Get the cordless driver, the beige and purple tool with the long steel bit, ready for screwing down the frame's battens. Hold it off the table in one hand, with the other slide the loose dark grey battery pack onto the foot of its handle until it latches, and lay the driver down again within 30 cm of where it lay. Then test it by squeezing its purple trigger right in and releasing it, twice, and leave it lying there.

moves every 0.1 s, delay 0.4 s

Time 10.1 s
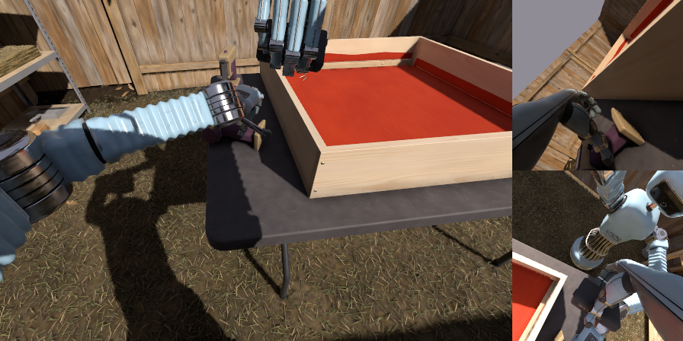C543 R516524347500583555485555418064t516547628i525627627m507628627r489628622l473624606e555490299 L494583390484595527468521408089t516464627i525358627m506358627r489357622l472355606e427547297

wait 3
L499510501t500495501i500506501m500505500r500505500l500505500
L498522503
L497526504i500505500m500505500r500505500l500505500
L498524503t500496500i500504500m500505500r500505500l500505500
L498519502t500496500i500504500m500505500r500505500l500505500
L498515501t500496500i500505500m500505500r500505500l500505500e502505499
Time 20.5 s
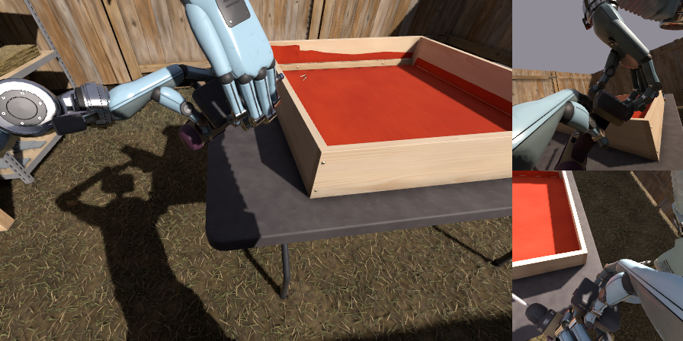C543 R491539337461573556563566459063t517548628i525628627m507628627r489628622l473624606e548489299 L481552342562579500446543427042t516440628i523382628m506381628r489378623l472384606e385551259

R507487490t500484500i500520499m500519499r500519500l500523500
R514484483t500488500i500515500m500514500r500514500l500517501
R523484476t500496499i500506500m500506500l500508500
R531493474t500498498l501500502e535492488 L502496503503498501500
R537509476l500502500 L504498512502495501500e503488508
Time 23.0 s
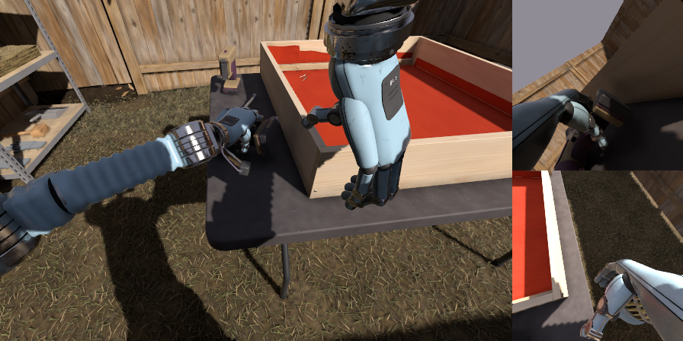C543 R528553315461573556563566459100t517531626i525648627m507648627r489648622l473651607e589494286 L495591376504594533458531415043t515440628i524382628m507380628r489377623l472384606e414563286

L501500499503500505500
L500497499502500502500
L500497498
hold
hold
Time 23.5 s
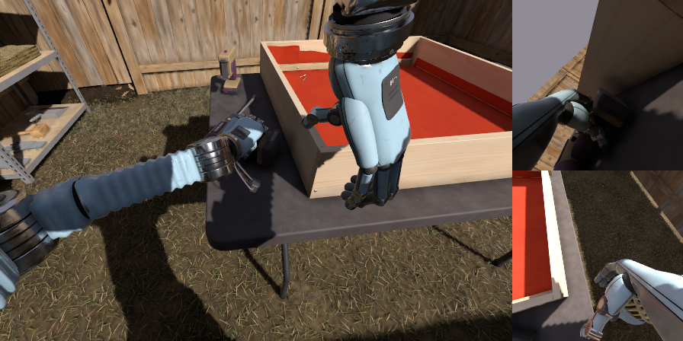C543 R528553315461573556563566459100t517531626i525648627m507648627r489648622l473651607e589494286 L496597376486591538453528417043t515440628i524382628m507380628r489377623l472384606e418564288

L500499499500500500500t500491499i500508499m500505499r500502500
Lt500501500i500501500m500501500r500501500
L500499499500500501500t500502500i500498500m500498500r500498500l500498500
Lt500504501i500496500m500496500r500496500l500495500
Lt500510500i500489499m500490499r500491500l500484500
Lt501522499i501478498m499478499r500482499l500472500
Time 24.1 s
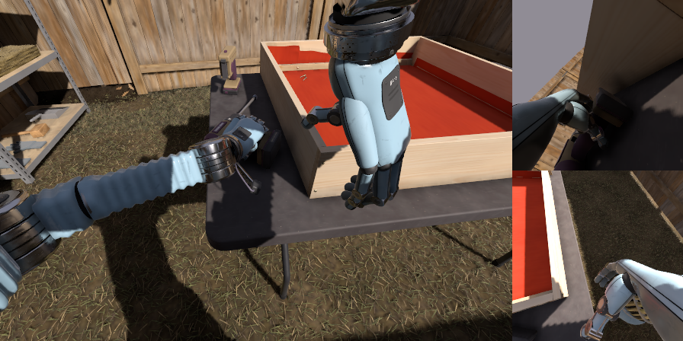C543 R528553315461573556563566459100t517531626i525648627m507648627r489648622l473651607e589494286 L496597376484591539452528417043t515440628i524382628m507380628r489377623l472384606e419564288

Lt501521498i501475497r499485499l501479501
Lt501513499i501483499m500489500r499490499
Li501496500m500498500l500497500
Li500503501l500497499
Li500504501
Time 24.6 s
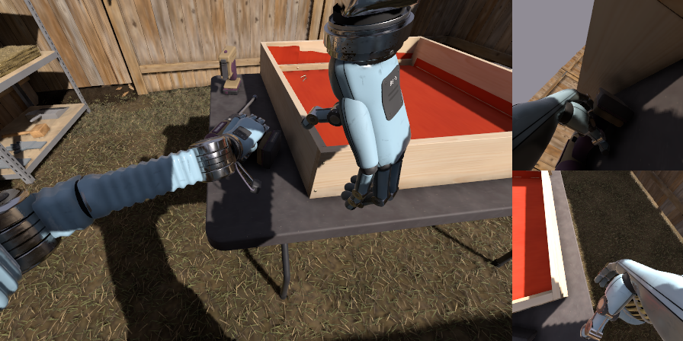C543 R528553315461573556563566459100t517531626i525648627m507648627r489648622l473651607e589494286 L496597376484591539452527417068t515453628i524369628m507367628r489366623l472366607e419564289

Li500503501
hold
Lt500500499
L500500500500499501500
L499500502500499502500
L500499503499498503500
L500499504498497504500
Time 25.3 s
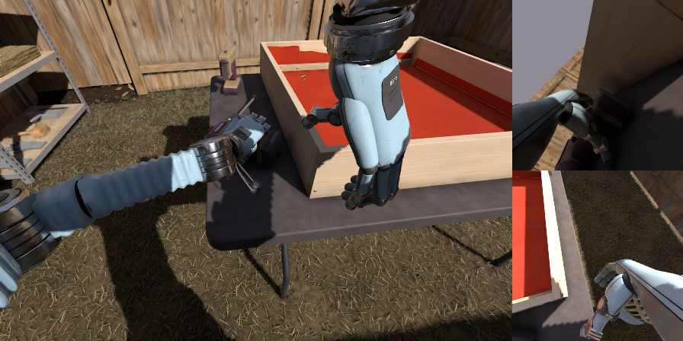C543 R528553315461573556563566459100t517531626i525648627m507648627r489648622l473651607e589494286 L496597376484591539452527417092t516465627i525357628m507357627r488356622l473353606e419564289

L499498505498497505500e508490507
L499497505499497504500t500502500e508490507
L498498504499497505500
L495499505500498508500
L491500506502498509500
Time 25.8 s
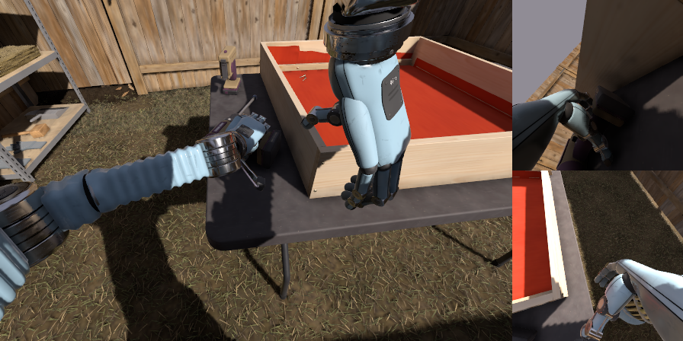C543 R528553315461573556563566459100t517531626i525648627m507648627r489648622l473651607e589494286 L495597378477591536454522414090t516464627i525357628m507357627r488356622l473353606e421563290

L489501505503499509500
L488501505503500507500
L488500505502500504500
L491500503501500502500
hold
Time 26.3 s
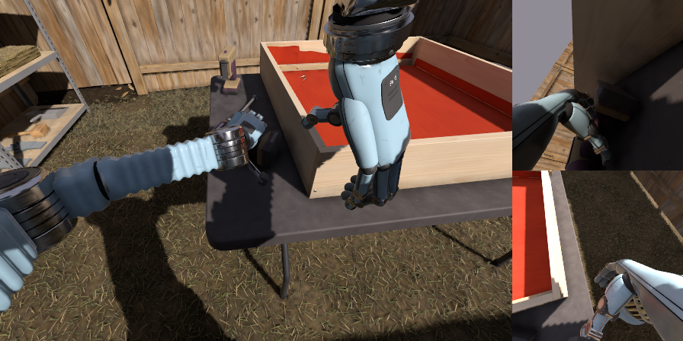C543 R528553315461573556563566459100t517531626i525648627m507648627r489648622l473651607e589494286 L492597380465587535455517412092t516466627i525357628m507357627r488356622l473353606e425559293

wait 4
L500500500
hold
hold
hold
Lt501490501m500512501
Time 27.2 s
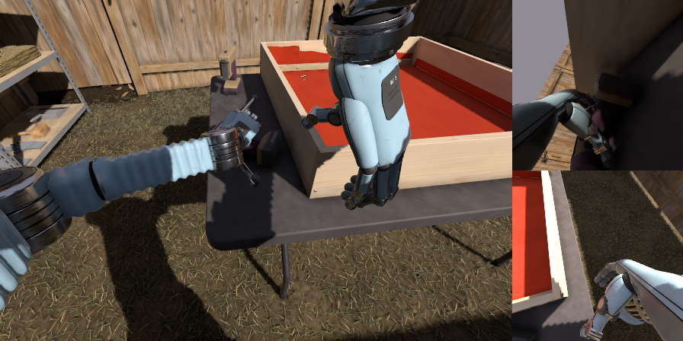C543 R528553315461573556563566459100t517531626i525648627m507648627r489648622l473651607e589494286 L487597383459583537454516413092t516466627i525357628m507357627r488356622l473353606e424558293

Lm501512501
Lt501490501m501512501
Lt501489501m501512500
Lt501489500
L501500500m501512499
Lt501492500m500512499
R500500500
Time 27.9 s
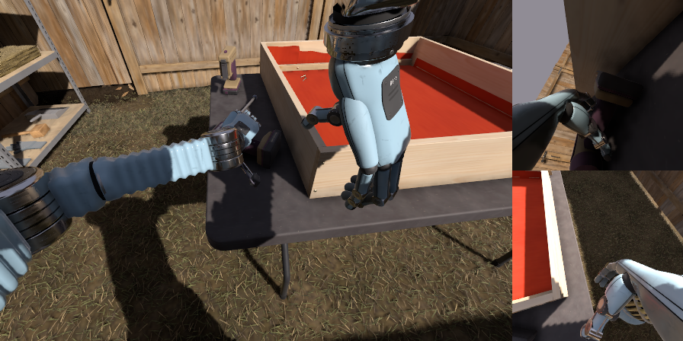C543 R528553315461573556563566459100t517531626i525648627m507648627r489648622l473651607e589494286 L487597383459583537454516413078t517457628i525357628m507367628r488356622l473353606e424558293

L500500500
hold
hold
hold
hold
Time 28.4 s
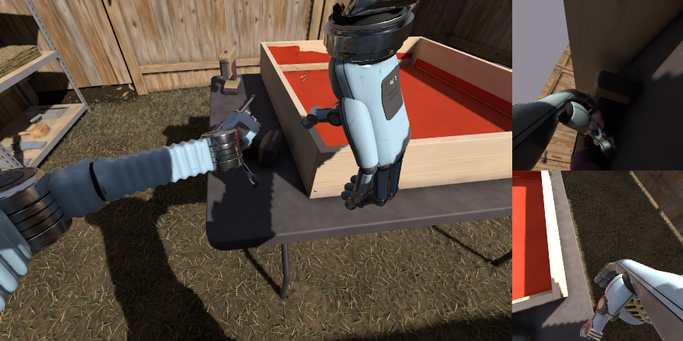C543 R528553315461573556563566459100t517531626i525648627m507648627r489648622l473651607e589494286 L487597383459583538454517413071t519451628i525357628m508371628r488356622l473353606e424559293

Lt498507500m500493500
Lt498511499m500488500
L500500500t498511499m500488499
Lt499511498m500488498
Lt499504499m500492499
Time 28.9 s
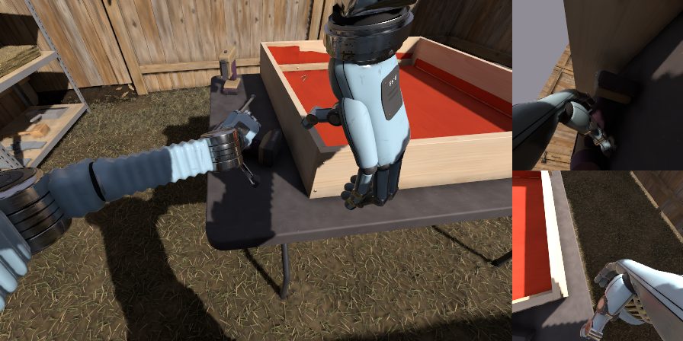C543 R528553315461573556563566459100t517531626i525648627m507648627r489648622l473651607e589494286 L487597383459583538454517413071t518452628i525357628m508371628r488356622l473353606e423559293

Lt500501500m499498500
Lt500498500m499503500
Lm499503500
Lt500499500
hold
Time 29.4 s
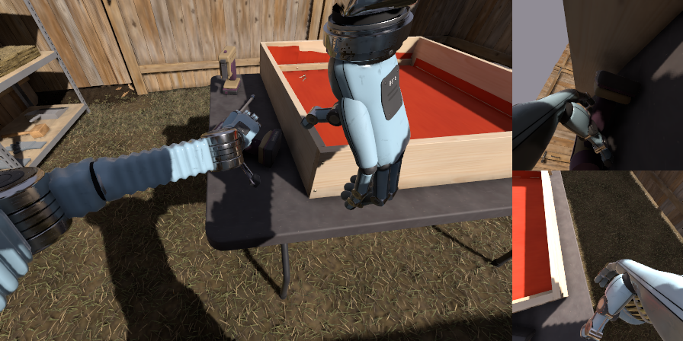C543 R528553315461573556563566459100t517531626i525648627m507648627r489648622l473651607e589494286 L487598383459583537454516413093t516465627i525357628m508353627r488356622l473353606e424559293

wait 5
Lt501489501m500512501
L499499500
Lt501489501m501512501
Lt501490500m501512500
L500500499t501490500m501512500
Lm501512500
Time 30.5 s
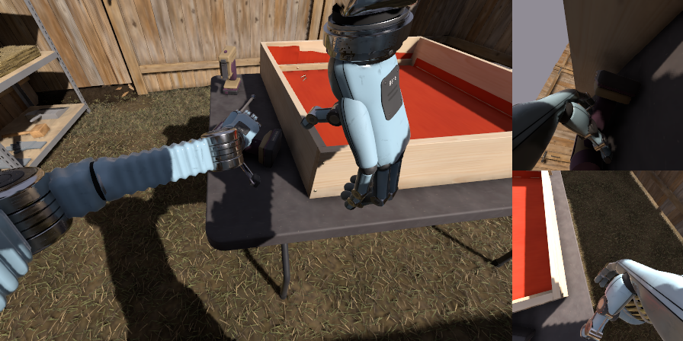C543 R528553315461573556563566459100t517531626i525648627m507648627r489648622l473651607e589494286 L487598383459583537454516413081t517458628i525357628m507362628r488356622l473353606e424559293

Lm500512499
hold
L500500500
hold
hold
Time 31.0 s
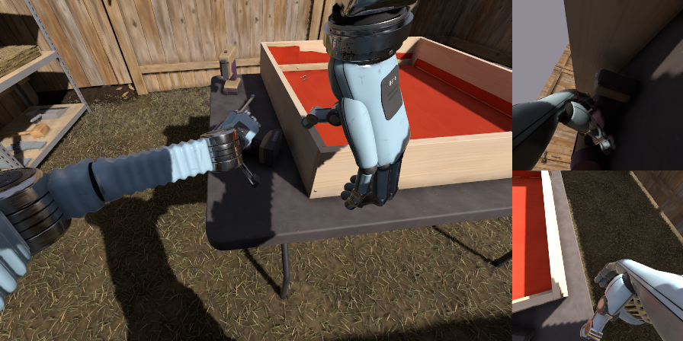C543 R528553315461573556563566459100t517531626i525648627m507648627r489648622l473651607e589494286 L487598383459583538454517413070t518450628i525357628m509369628r488356622l473353606e423559293

hold
hold
Lt499505500m500494500
Lt498511499m500488499
Lt498511499m500488499
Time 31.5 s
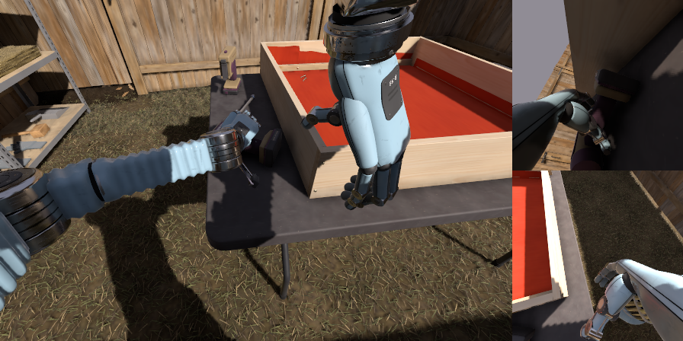C543 R528553315461573556563566459100t517531626i525648627m507648627r489648622l473651607e589494286 L487598383459583538453517413070t518450628i525357628m509370628r488356622l473353606e423559293

Lt498511499m501488498
L500499500m500494500
Lt500503500m499499501
Lt500499500m498503501
Lm498503500
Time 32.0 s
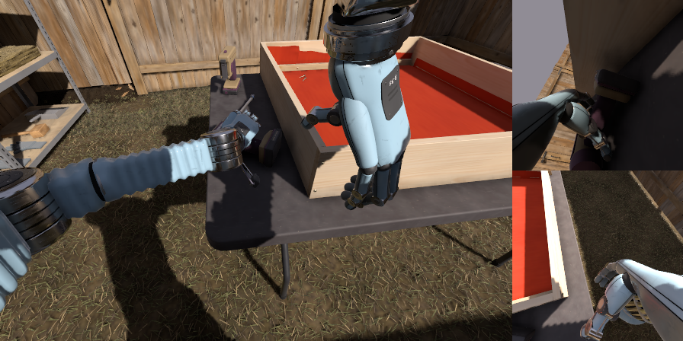C543 R528553315461573556563566459100t517531626i525648627m507648627r489648622l473651607e589494286 L487598383459583537454516413085t517459627i525357628m509358627r488356622l473353606e423559293

hold
hold
hold
L501486497
L501472495
L499463493500501499500e491478502
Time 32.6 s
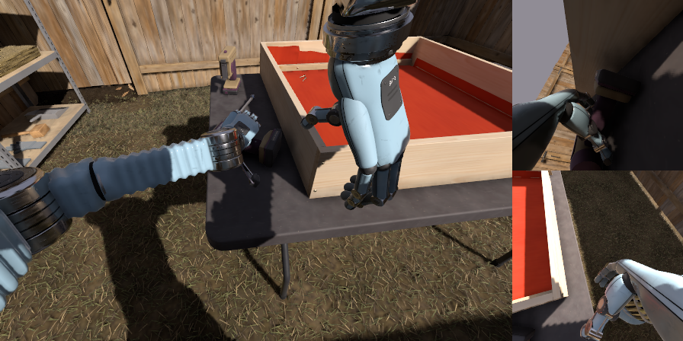C543 R528553315461573556563566459100t517531626i525648627m507648627r489648622l473651607e589494286 L487598383459583537454516413090t516463627i525357628m507356627r488356622l473353606e424559293

L496459490500502498500
L488459486500504496500
L480461481500506494500
L473466478501508493500
L470470477501510492500
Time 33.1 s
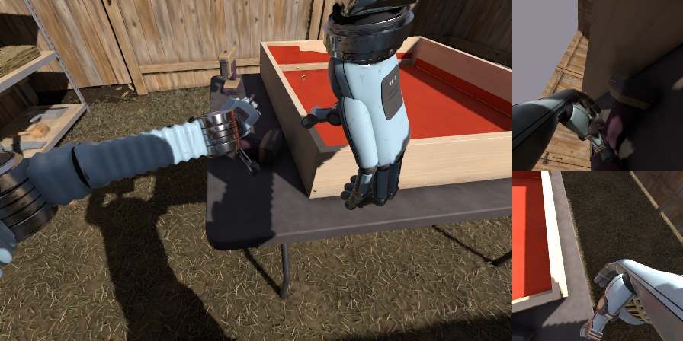C543 R528553315461573556563566459100t517531626i525648627m507648627r489648622l473651607e589494286 L487585380460584538453517413090t516463627i525357628m507356627r488356622l473353606e421553293

L468472476500510491500e455480461
L468472477500510490500e459477458
L470475478500509491500
L473479481500508492500
L478482485500507494500
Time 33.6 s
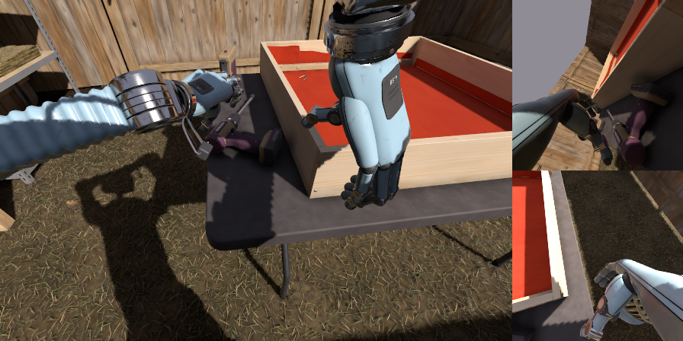C543 R528553315461573556563566459100t517531626i525648627m507648627r489648622l473651607e589494286 L477568371475586544445524420090t516463627i525357628m507356627r488356622l473353606e402543282

L484486488501505495500
L491492494
hold
L500499500499500500500
hold
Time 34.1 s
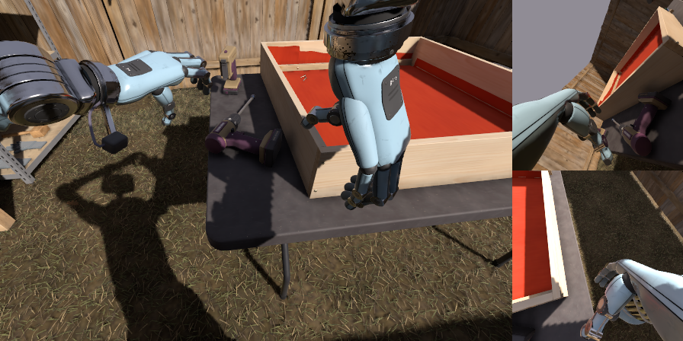C543 R528553315461573556563566459100t517531626i525648627m507648627r489648622l473651607e589494286 L462554360496588547436534431090t516463627i525357628m507356627r488356622l473353606e385532262

hold
hold
hold
L500500500
hold
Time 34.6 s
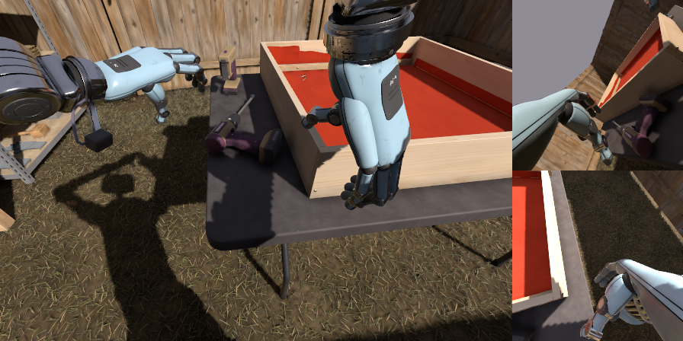C543 R528553315461573556563566459100t517531626i525648627m507648627r489648622l473651607e589494286 L461553358498588547436535432090t516463627i525357628m507356627r488356622l473353606e383530259

hold
hold
hold
hold
hold
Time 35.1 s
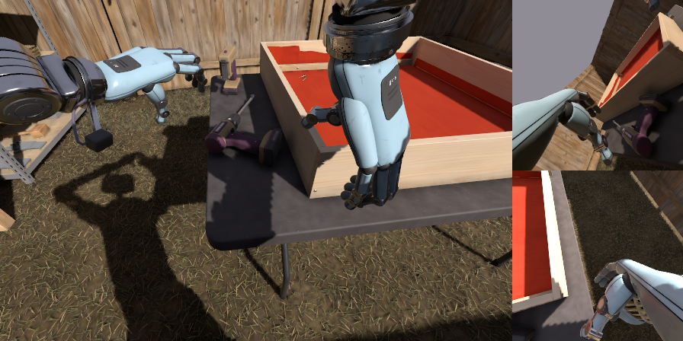C543 R528553315461573556563566459100t517531626i525648627m507648627r489648622l473651607e589494286 L461553359498588547436535432090t516463627i525357628m507356627r488356622l473353606e384530259

hold
hold
hold
hold
hold
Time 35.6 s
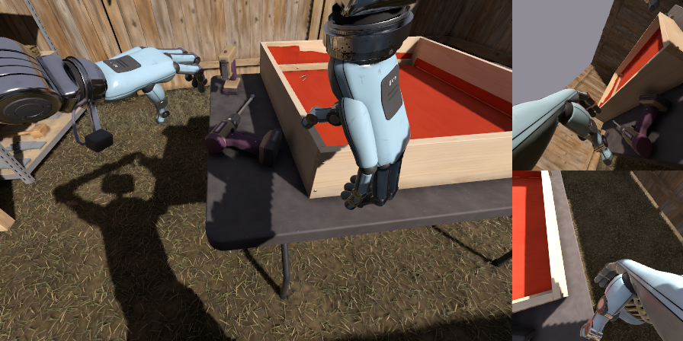C543 R528553315461573556563566459100t517531626i525648627m507648627r489648622l473651607e589494286 L461553359498588547436535432090t516463627i525357628m507356627r488356622l473353606e384530259

done
